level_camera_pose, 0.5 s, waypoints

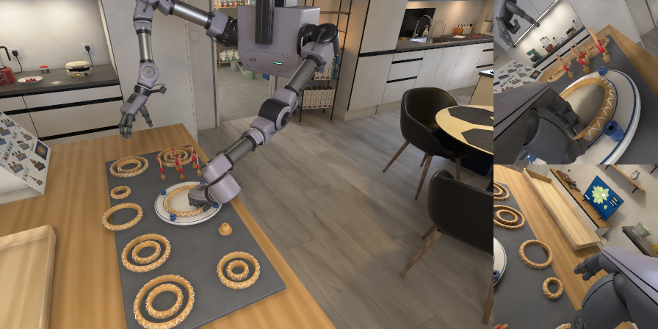R -422 491 1051, 0 100 0, -55 0 -83, 96, tips 15 -12 123, 26 105 124, 5 106 125, -11 40 66, -27 38 60. L -152 688 819, -16 97 15, 70 22 -68, 5, tips 15 -38 123, 21 -58 126, 5 -57 126, -12 -43 55, -28 -40 51. Base. Camera 1583, 0 53 85, 100 -1 0
R395623513500600500445500417096t500500500i500500500m500500500r500500500l500500500 L462672455484597515570522432005t500500500i500500500m500500500r500500500l500500500 B500500500

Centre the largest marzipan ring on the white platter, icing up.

R394623514500600500447500415082t500512502i499489501m500488500 L462672455484597515570522432007t500501500i500499500m500499500l500501501
